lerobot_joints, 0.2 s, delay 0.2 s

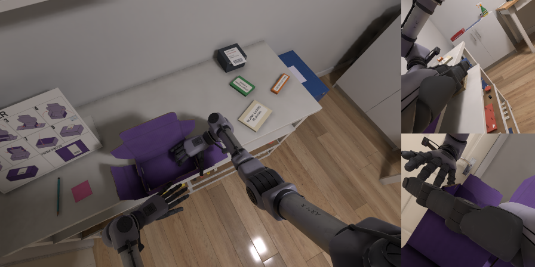R joints 26 1 51 65 -87 -98, 472 -80 819, -8 46 -88, 3 89 46, 23, tips 113 47 64, 24 85 127, 5 85 124, -14 83 121, -40 105 101. L joints -13 -7 104 47 -82 -83, 322 66 822, 6 -29 -95, -20 93 -30, 29, tips 56 -104 74, 30 -143 97, 5 -153 102, -20 -145 97, -44 -123 85. Torso joints 651. Base. Camera 215 -26 1662, 38 -18 -91, -42 -91 0
{"right_j1.pos": 25.9, "right_j2.pos": 1.1, "right_j3.pos": 50.8, "right_j4.pos": 65.5, "right_j5.pos": -87.4, "right_j6.pos": -98.4, "right_grip.pos": 24, "right_thumb_x.pos": 113.1, "right_thumb_y.pos": 47.3, "right_thumb_z.pos": 63.9, "right_index_x.pos": 23.9, "right_index_y.pos": 85.0, "right_index_z.pos": 126.7, "right_middle_x.pos": 5.0, "right_middle_y.pos": 85.1, "right_middle_z.pos": 123.5, "right_ring_x.pos": -14.0, "right_ring_y.pos": 82.6, "right_ring_z.pos": 121.4, "right_little_x.pos": -40.4, "right_little_y.pos": 105.1, "right_little_z.pos": 101.2, "left_j1.pos": -12.7, "left_j2.pos": -6.8, "left_j3.pos": 103.6, "left_j4.pos": 47.2, "left_j5.pos": -82.0, "left_j6.pos": -83.2, "left_grip.pos": 30, "left_thumb_x.pos": 55.7, "left_thumb_y.pos": -104.0, "left_thumb_z.pos": 74.0, "left_index_x.pos": 30.3, "left_index_y.pos": -143.2, "left_index_z.pos": 96.7, "left_middle_x.pos": 5.0, "left_middle_y.pos": -153.1, "left_middle_z.pos": 102.0, "left_ring_x.pos": -20.1, "left_ring_y.pos": -144.8, "left_ring_z.pos": 97.4, "left_little_x.pos": -44.4, "left_little_y.pos": -122.6, "left_little_z.pos": 85.0, "t1.pos": 651.0, "forward.pos": 0.0, "left.pos": 0.0, "turn_left.pos": 0.0}

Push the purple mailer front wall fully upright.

{"right_j1.pos": 27.0, "right_j2.pos": 0.9, "right_j3.pos": 47.3, "right_j4.pos": 65.0, "right_j5.pos": -87.4, "right_j6.pos": -98.3, "right_grip.pos": 21, "right_thumb_x.pos": 112.2, "right_thumb_y.pos": 48.9, "right_thumb_z.pos": 64.8, "right_index_x.pos": 23.8, "right_index_y.pos": 84.2, "right_index_z.pos": 125.6, "right_middle_x.pos": 5.0, "right_middle_y.pos": 83.3, "right_middle_z.pos": 123.5, "right_ring_x.pos": -13.8, "right_ring_y.pos": 79.8, "right_ring_z.pos": 121.6, "right_little_x.pos": -41.3, "right_little_y.pos": 106.7, "right_little_z.pos": 100.5, "left_j1.pos": -13.0, "left_j2.pos": -6.7, "left_j3.pos": 103.8, "left_j4.pos": 47.3, "left_j5.pos": -82.0, "left_j6.pos": -83.1, "left_grip.pos": 30, "left_thumb_x.pos": 55.8, "left_thumb_y.pos": -104.0, "left_thumb_z.pos": 74.0, "left_index_x.pos": 30.4, "left_index_y.pos": -143.1, "left_index_z.pos": 96.7, "left_middle_x.pos": 5.0, "left_middle_y.pos": -153.2, "left_middle_z.pos": 102.4, "left_ring_x.pos": -20.3, "left_ring_y.pos": -144.9, "left_ring_z.pos": 97.3, "left_little_x.pos": -44.4, "left_little_y.pos": -122.6, "left_little_z.pos": 83.0, "t1.pos": 650.4, "forward.pos": 0.2, "left.pos": 0.0, "turn_left.pos": 0.0}
